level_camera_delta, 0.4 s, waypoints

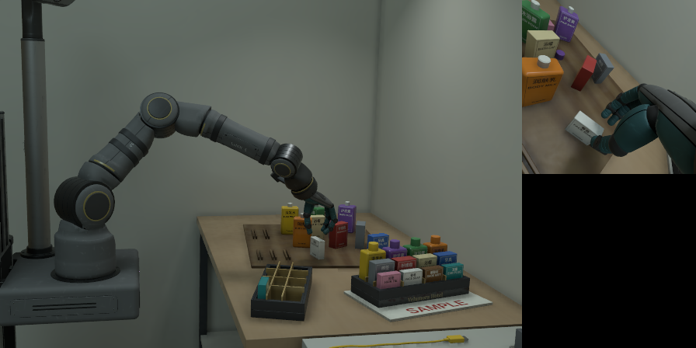R 150 385 1540, -5 99 15, 93 -1 37, 27, tips 12 20 105, 18 60 105, 3 59 105. Base. Camera 470, 0 16 99, 100 -2 0

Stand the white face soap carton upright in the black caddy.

R504506516502498500501t500500500i500500501m500500500 B500500500
